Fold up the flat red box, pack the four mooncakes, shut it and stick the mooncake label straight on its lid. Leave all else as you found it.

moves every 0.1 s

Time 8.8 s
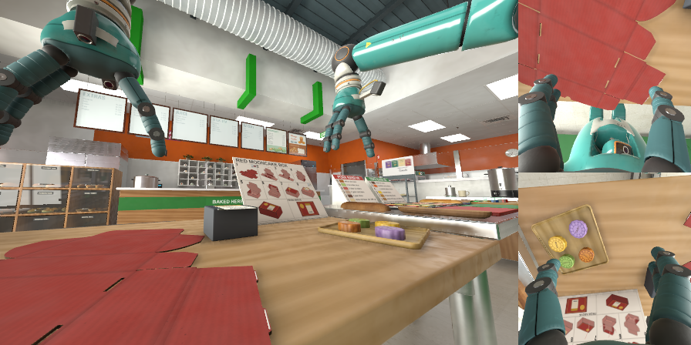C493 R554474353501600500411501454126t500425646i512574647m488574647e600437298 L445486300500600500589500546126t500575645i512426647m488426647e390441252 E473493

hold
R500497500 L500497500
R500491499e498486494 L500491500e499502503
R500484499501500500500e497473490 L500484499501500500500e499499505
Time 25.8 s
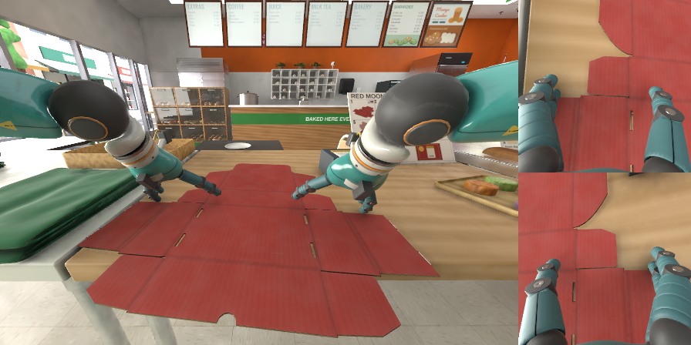C522 R537550332497580560599510492126t500425646i512574647m488573647e606492268 L453552338513580558599491491126t500575645i512426647m488426647e383491266 E500522

R504503486499493502500m500501500 L501502467499492499500
R503503489500494502500 L501502471499493499500
R503503491500496501500 L501501477500494499500
R502499497499498501500 L501497489
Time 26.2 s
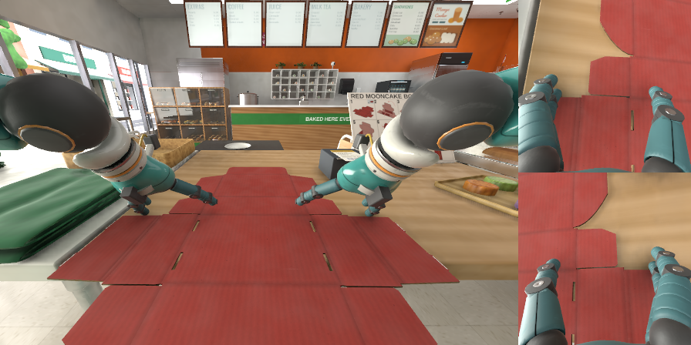C522 R537550328492580559600509501126t500425646i512574647m488574647e610491264 L453552327508580559600491499126t500575645i512426647m488428647e381493263 E500522

R501492502 L501491499499498499500m500501500
R501477505497500502500 L500476505497500499500m500499500
R501463505495500501500 L500463505494500499500m500498499e499471507
R500456506493499500500 L500456505493500499500m500498499
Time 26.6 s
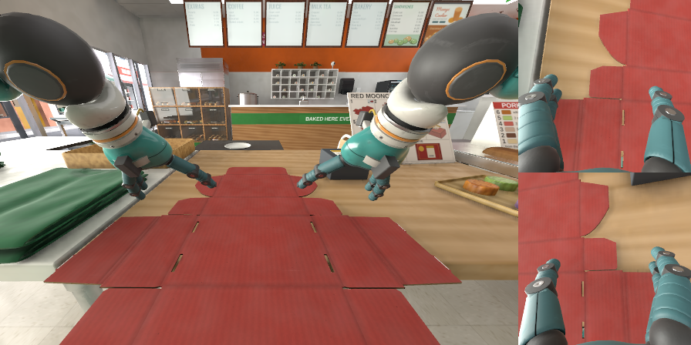C522 R538539329491583555599511500126t500425646i512574647m488575647e611485265 L453540329509583555599490500126t500575646i512426647m488427647e381487265 E500522

R500459505493499500500 L500459504493501500500
R500474503 L500475502495501500500m500499500
R500491501498500500500 L501492501
L500500500
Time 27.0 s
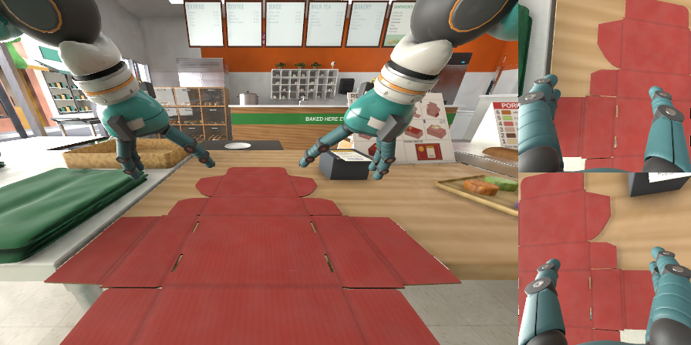C522 R538529330490586550599511500126t500425646i512574647m488575647e610477267 L453531330509586550599490500126t500575646i512426647m488426647e381479266 E500522

hold
B499500500
B490501500
B476503500
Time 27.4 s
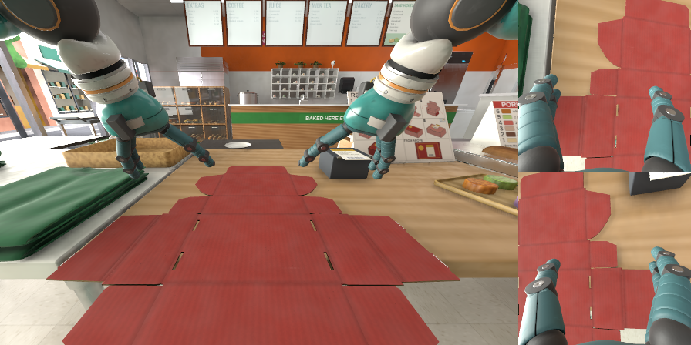C522 R538530330490586549599511500126t500425646i512574647m488575647e610477267 L453531329509586550599490500126t500575646i512426647m488426647e381479266 E500522

B463505500
B457506501
B462505501
B476503500
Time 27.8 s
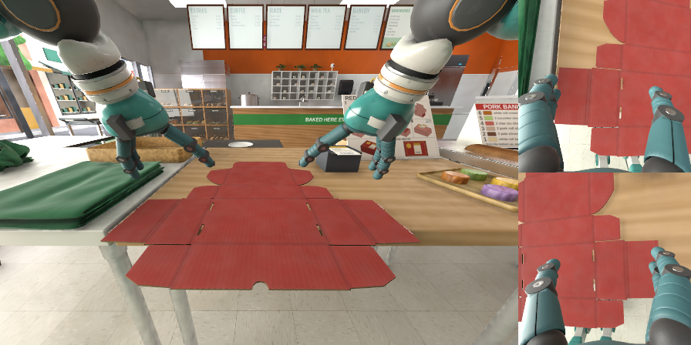C521 R538529331490586550599511501126t500425646i512574647m488575647e610478269 L453530330509586551599489500126t500575646i512426647m488426647e382479269 E500522

hold
hold
hold
L500500500
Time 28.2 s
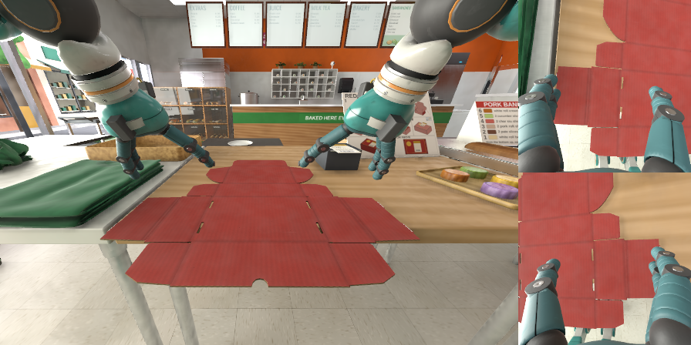C522 R538530330490586550599511500126t500425646i512574647m488575647e610477266 L453531329509586550599490500126t500575646i512426647m488426647e381479266 E500522

hold
hold
hold
R497504487498513504500t500503500i500497500m500496500 L520507515491501502500t500497500i500503500m500503500
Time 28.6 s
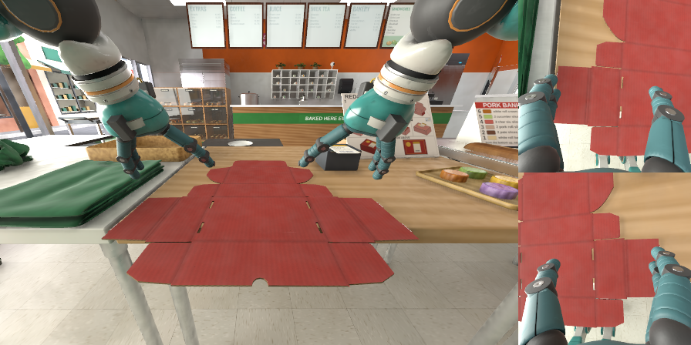C522 R538530330491586550599512498126t500425646i512574647m488574647e610478267 L454531330509587549600490500126t500575646i512426647m488426647e381479266 E500522

R493508472495525509500t500512500i500489500m500488500 L539513527482501503500t500488500i500512500m500512500
R494510470495528510500t500512500i500488500 L546514529480501504500t500488500i500512500
R495509472495526509500t500510499i500489499m500490499 L542514527482502504500t500490500i500511500m500510500
R494507475496522508500t500507499i500490499m500490499 L535511523485502503500t500493499i500510499m500510499
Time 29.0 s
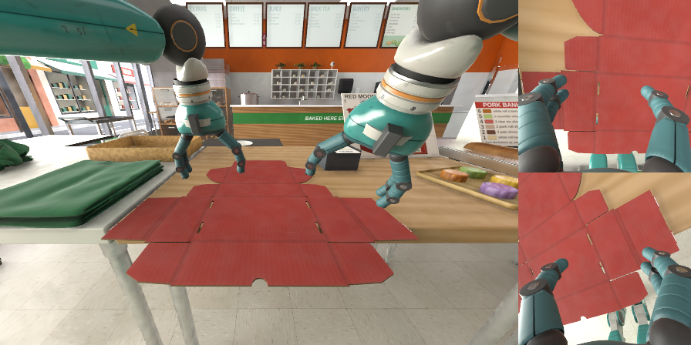C522 R535533317497589546588524459105t500438645i512560647m488561647e608482267 L472538342504597522600496500105t500562646i512440647m488439647e407481282 E500522

R495506480496518506500t500506500i500489500m500489500 L528510518488501502500t500494500i500504500m500504500
R496505484497516505500t500506500i500488500m500488500 L523508516490500502500t500494500i500504500m500504500
R496505484497515505500t500506500i500487500m500487500 L522509516490500502500t500501501i500504501m500503501
R494507481497517507500t500507500i500488500m500488500 L521510513492500502500t500504500i500501500m500501500
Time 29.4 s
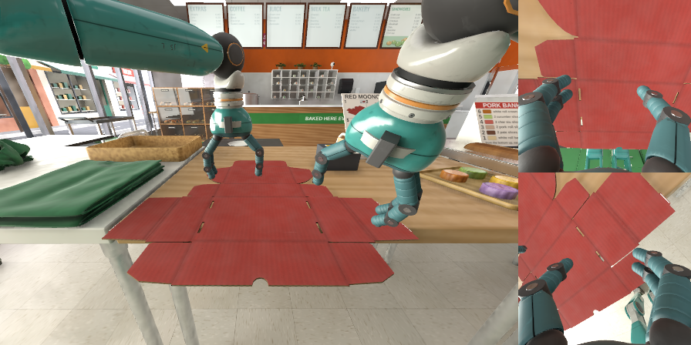C522 R533536309500590543573529438083t500445645i512546646m488546646e606487268 L483541349501600506600499499096t500558646i512446647m488445647e431481288 E500522

R486511475498523510500t500508500i500488500m500488500 L516512507495500501500t500498500i500501500m500502500
R479514470498529513500t500509500i500488500m500488500 L511513503t500485500i500510500m500510500
R476516467498532514500t500509500i500488500m500488500 L509514502t500498499i500500499m500500499
R476516467499533514500t500509500i500495500m500490500e475529505 L509515501t500492500i500506500m500505500
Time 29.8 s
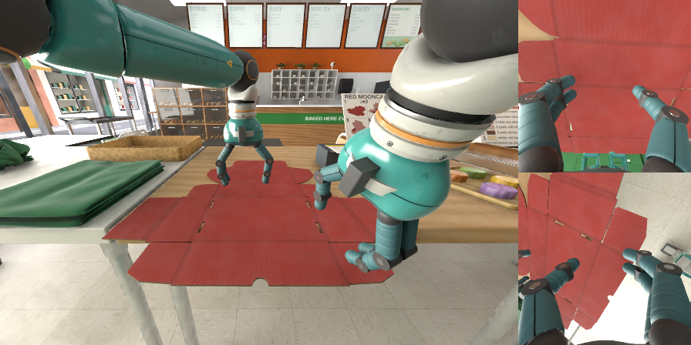C522 R524542296500591541533539414060t500456646i512532647m488533647e600498270 L488547350501600503600499499085t500552646i512450647m488449647e444482288 E500522

R477516467499533514500t500509500i500495500m500495500e475517509 L510515501t500505500i500495500m500496500
R481514472499528512500t500512500i500496500m500496500e479507509 L508512500t500503500m500497500
R489508485499515506500t500512500m500498500e488503505 L504507500500500501500
Rt500506499i500494499m500493499e496500501 Lt500502499
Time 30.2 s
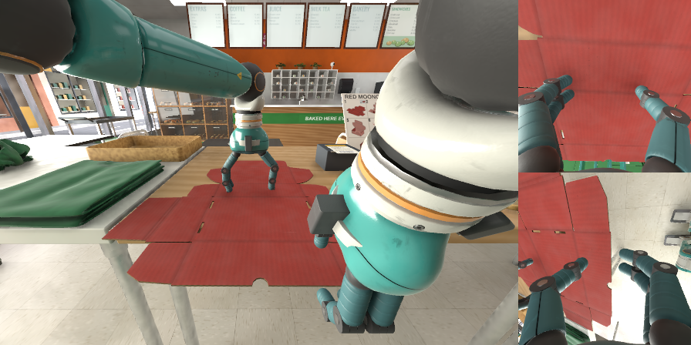C522 R517546287500591541500541409042t500468646i512528647m488528647e591503273 L491551350500600503600500499091t500555646i512446647m488447647e449485287 E500522

Rt500501500i500499500m500499500
Rt500502500
L500500500
hold
R501507500503501500500m500501500e501498501 L499504500
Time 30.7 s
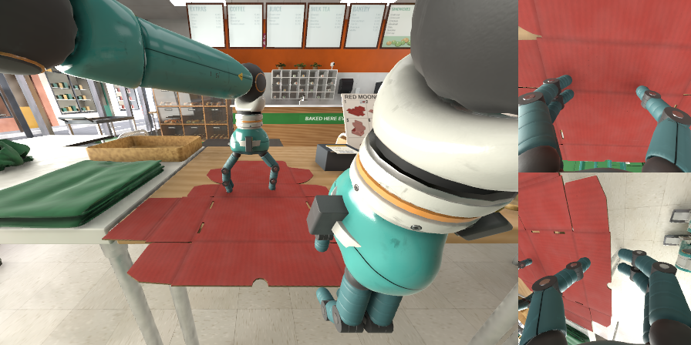C522 R517547287500591540500540409039t500471645i512527647m488527647e591503273 L491551350500600503600500499092t500555645i512446647m488446647e450485286 E500522

R501516500507501501500e502498501 L498510501
R501520499509500501500e501503498 L497514502
R501519500509500500500 L498513502500500499500
R501514510506500500500 L498512502500500499500
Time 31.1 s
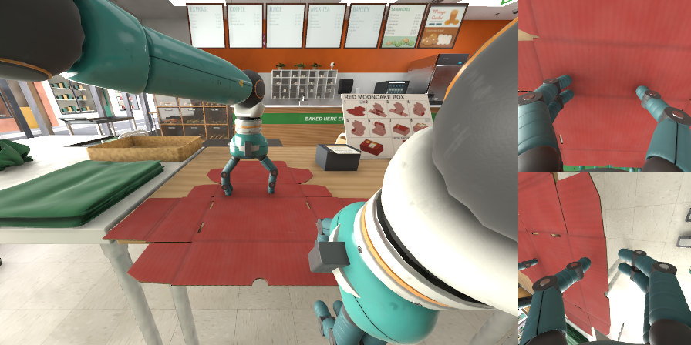C522 R518554288500586551499551414039t500471645i512527647m488527647e591505272 L490554351499600504600501500093t500555645i512446647m488446646e451486286 E500522

R500506523
R500498529 L498512501
R499492527
R500479520498500500500
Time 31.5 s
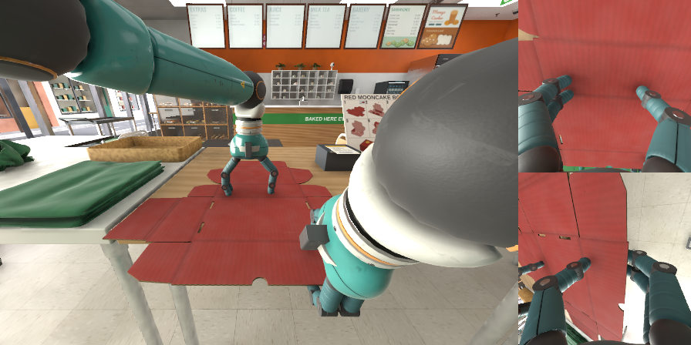C522 R518554298500585553499553415039t500471645i512527647m488528647e592503273 L490554351499600504600501500093t500556645i512446646m488446646e453486286 E500522

R500465513497500500500e502474510
R500458512496500500500
R500457513495500500500 Lt500499501m500499502
R500458517494500500500
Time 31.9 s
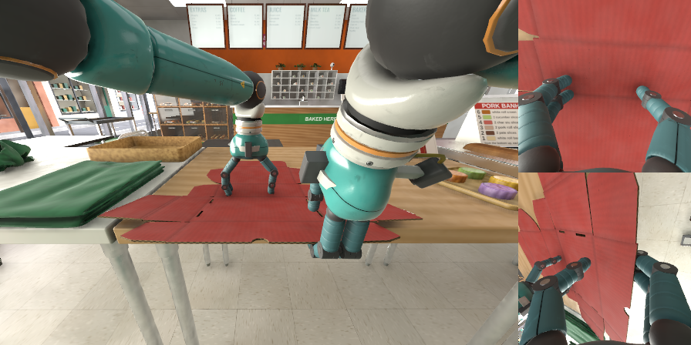C522 R518539302500588547499547412040t500471645i512529647m488529647e593492277 L490554351499600504600501500093t500556645i512446646m488446646e453486286 E500522

R500459520494500500500m500498500
R500461523494500500500
R500464526494500500500i500498500
R499465529494500500500
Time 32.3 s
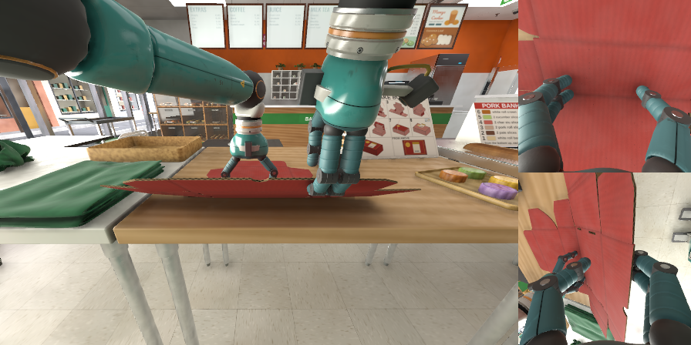C522 R518522311500592539499539408041t500471645i512529647m488529647e592481279 L490554351499600503600501500092t500556646i512446647m488446646e453486286 E500522

R499467531494500500500
R500472535494500500500i500498499m500497499
R500476537495500500500
R500478539495500500500
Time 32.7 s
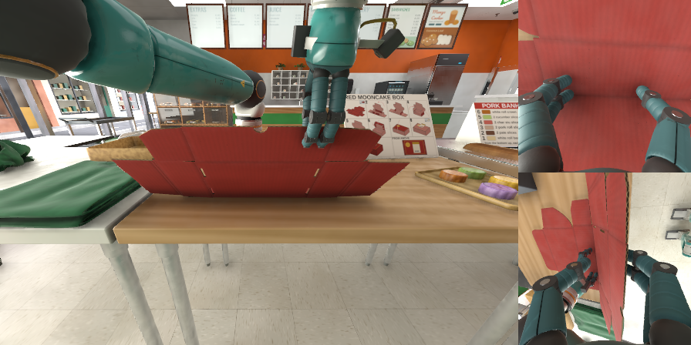C522 R518510324500596530499530404040t500471645i512528647m488528647e586473282 L490554351498600504600502500093t500556646i512446647m488446646e453486286 E500522

R500480539495500500500
R499487527497500500500i500498500 Li500500499m500498501
hold
R500507489502500500500m500497500
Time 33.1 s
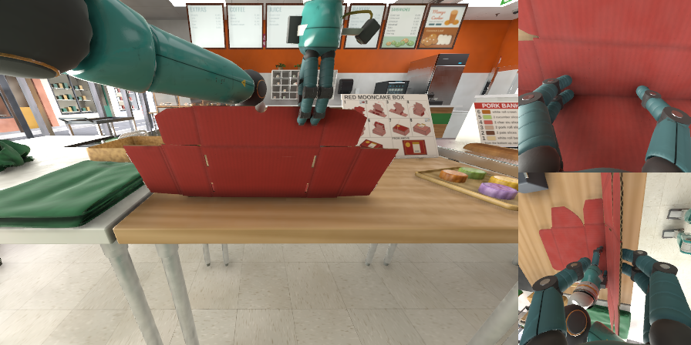C522 R518504335500597524499524403040t500471645i512528647m488528646e580469284 L490554351498600504600502500092t500556646i512446646m488446646e453485286 E500522

R500517471505500500500 Lm500498502
R500524461506500500500 Lt500498500i500500501
R500526460506501500500
R500529463506501500500
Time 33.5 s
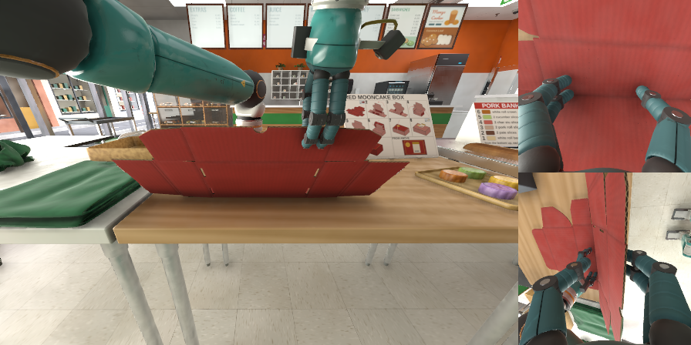C522 R518513320500595532499532405039t500471645i512527647m488527647e588475281 L490554351498600504600502500092t500555646i512446647m488446647e453486286 E500522

R500533466506500500500 L497512501
R500536470505500500500i500500499m500499500 L497504501m500498501
R500538474505500500500i500501500 L497493501
R499537479506500500500m500501500 L498481495t500499500
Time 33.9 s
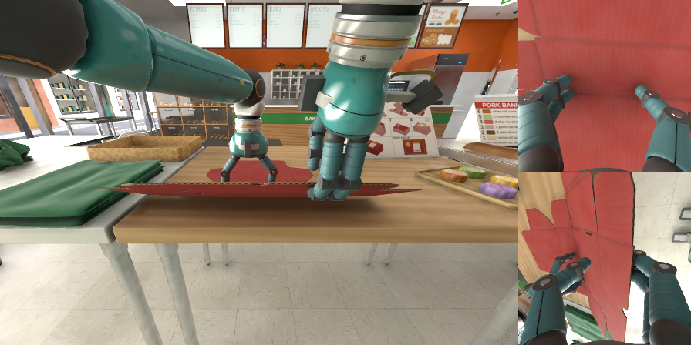C522 R518527307500591541499541409038t500471645i512527646m488526647e593484278 L490553351499600503600501500092t500554646i512446647m488445648e451485286 E500522

R499539482506500500500 L498472486t500501500m500500499
R499541485505500500500e500523493 L498478476m500501499
R500542488505500500500m500501500 L498488472
R500540493505500500500 L499504470
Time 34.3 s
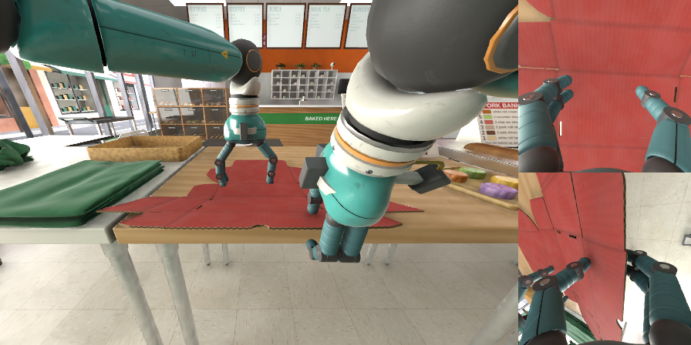C522 R518544301500587550499550413039t500471645i512528647m488527647e593495275 L489543342500600504600500500092t500555646i512446647m488445647e435482288 E500522

R500538496504500500500 L500519470
R500526498 L501519479
R500511499501500500500 L501509491
L500503498500500500500
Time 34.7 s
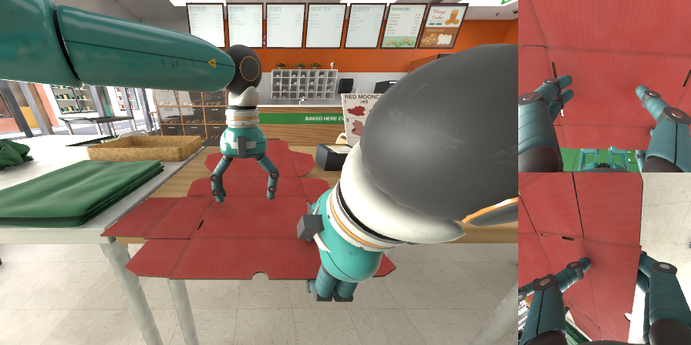C522 R518555300500585553499553415039t500471645i512528647m488528647e593502272 L489549333501600504600499500092t500555646i512446647m488446647e429486287 E500522

L500502500
hold
hold
L500502500
hold
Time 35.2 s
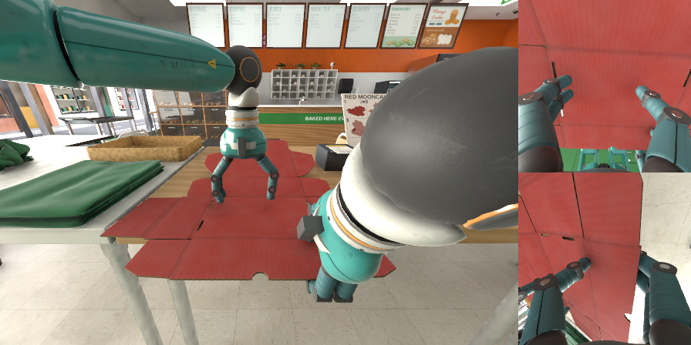C522 R518555300500585553499553415039t500471645i512528647m488528647e593502272 L489549333501600504600499500092t500555646i512446647m488446647e429486287 E500522

R501501501 L500502501
hold
R500501500
hold
L500504499
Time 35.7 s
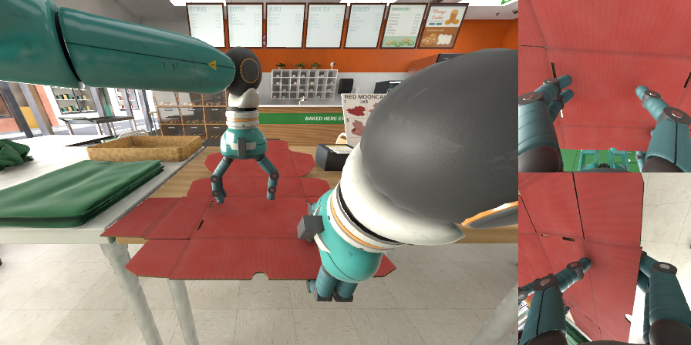C522 R518555300500585553499553415039t500471645i512528647m488528647e593502272 L489549333500600504600500500092t500555646i512446647m488446647e429486287 E500522

L500511498
L500517498
L499518498
R498495499497500500500 L499516498500501500500
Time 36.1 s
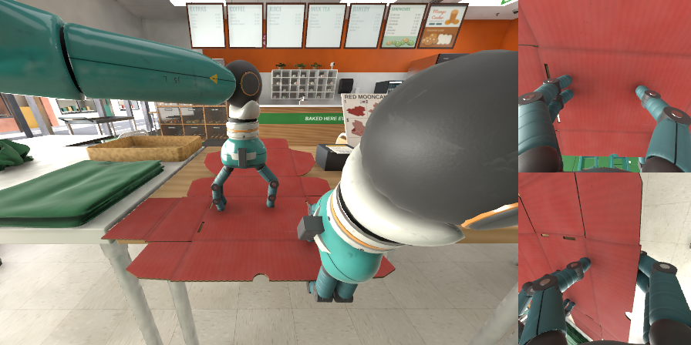C522 R518555300500585553499553415040t500471645i512528647m488528647e593502272 L489554333500600504600500500092t500555646i512446647m488445646e429489286 E500522

R493481499491501500500
R491469503487501500500 L498512499m500501501
R493464515488500500500
R497466526490500500500e497472511 Li500501500m500502501
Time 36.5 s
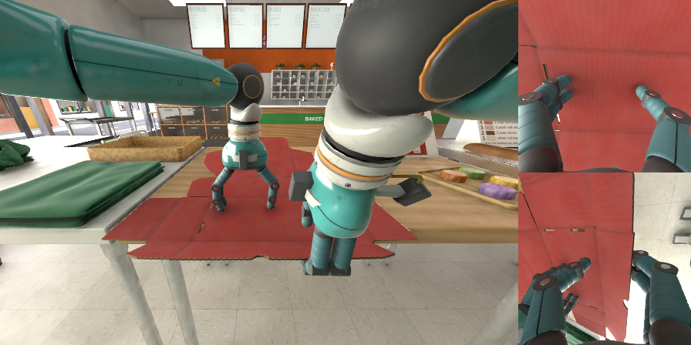C522 R516545301501592540499540408042t500471645i512531647m488531647e590495276 L489555333499600504600501499093t500555645i512445647m488445646e430489287 E500522

R499474536491500501500i500497499m500496499
R499484543492500501500i500495499m500494498
R500497546492500501500i500494499m500493498
R500507545493500501500i500493499m500492498
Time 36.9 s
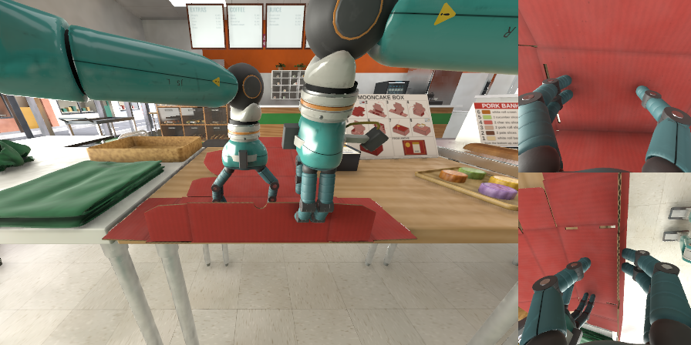C522 R516539317500596527499527404043t500471645i512531647m488532647e587489280 L489555333499600504600501499093t500555645i512446646m488445646e430489287 E500522

R500516538495500500500 Lm500502502
R500512523497501500500i500492498m500492498
R500492499m500493499 Lm500503502
R504475484501500500500i500492498m500492499
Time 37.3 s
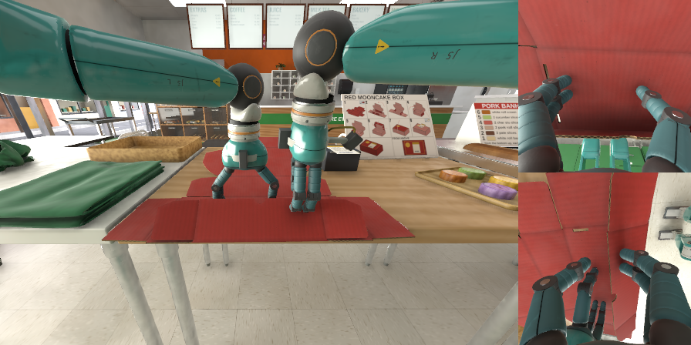C522 R516542324500598520498520402039t500471645i512528646m488528646e584489281 L489554333499600504600501499093t500555645i512446647m488445646e430489287 E500522

R515466475i500494499
R526469472500499500500i500497500m500496500
R532477471500496499500i500501501m500499500
R535487470500493498500i500504501m500503501
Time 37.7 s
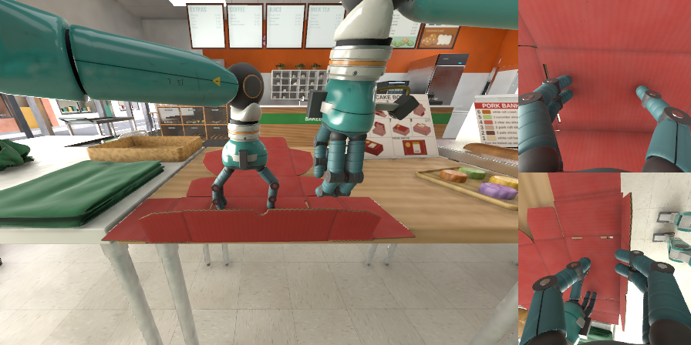C522 R525529312500598522501522402034t500471645i512523646m488522645e596483277 L489554333499600504600501499093t500555645i512446647m488445646e430489287 E500522

R539496469499489497500i500505501m500505501 Lm500504502
R534502474499488497500
R518502486
hold
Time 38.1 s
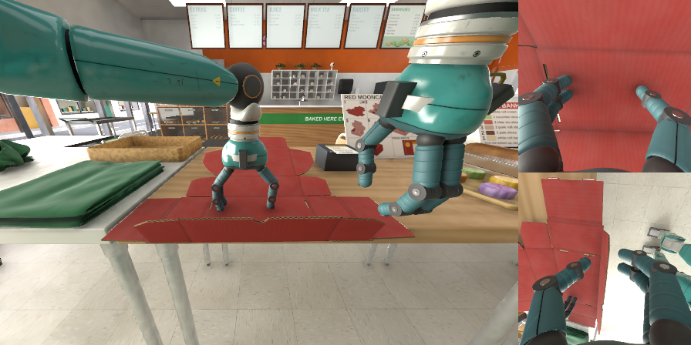C522 R538528301500598521515521403039t500471645i512527646m488527646e609480267 L489554333499600504600501499093t500555645i512446647m488445646e430489287 E500522

R499500501 Lm500505502
Rm500501500
R501507502501499500500
R502524506503498500500
